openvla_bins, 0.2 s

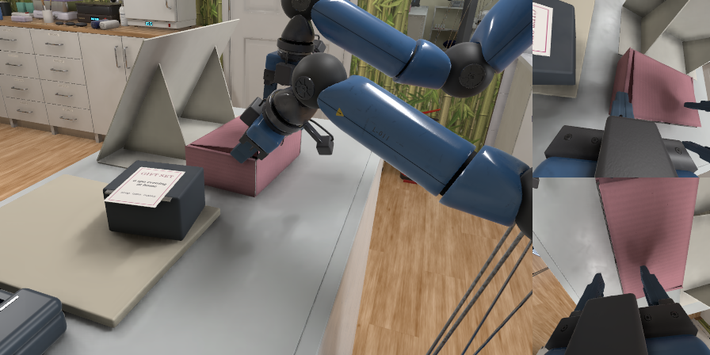R 38 -121 853, -12 87 48, -90 -30 33, 66. L -45 -43 747, -53 40 75, 41 -65 64, 0. Base. Camera 381, 3 -90 -44

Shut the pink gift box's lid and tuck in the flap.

134 125 130 139 119 147 92 128 128 128 128 128 128 0 128 128 128
